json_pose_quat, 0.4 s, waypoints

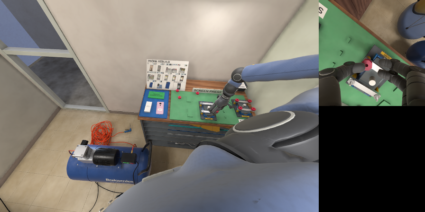R 397 -715 84, 0 0 -100, 1 100 0, 30, tips 0 -27 158, 15 25 160, -15 25 160. Base. Head -28 52. Camera 119 -47 878, 54 -28 -79, -47 -88 -1
{"arm": {"position": [0.397, -0.715, 0.084], "rotation": [0.002, 0.004, 1.000, 0.002], "gripper": 0.030, "thumb": [0.000, -0.027, 0.158], "index": [0.015, 0.025, 0.160], "middle": [-0.015, 0.025, 0.160]}, "base": [0.000, 0.000, 0.000], "head": [-0.488, 0.907]}

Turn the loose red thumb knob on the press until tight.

{"arm": {"position": [0.383, -0.706, 0.082], "thumb": [0.000, -0.026, 0.159]}, "head": [-0.487, 0.907]}
